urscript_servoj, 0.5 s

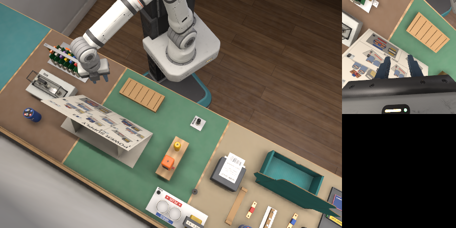R joints 87 7 103 0 70 118, 85 -446 1081, 1 -1 -100, 43 90 -1, 39. Torso joints 431. Base. Camera 647 -479 2080, -25 18 -95, 58 82 0
servoj([1.5175, 0.1150, 1.8006, 0.0063, 1.2171, 2.0665])
rq_move(164)
set_torso([0.431])
set_base([0.000, 0.000, 0.0000])

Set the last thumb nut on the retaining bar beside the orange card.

servoj([1.2833, 0.1302, 1.7842, 0.0053, 1.2222, 1.2861])
set_base([0.000, 0.000, 0.0005])
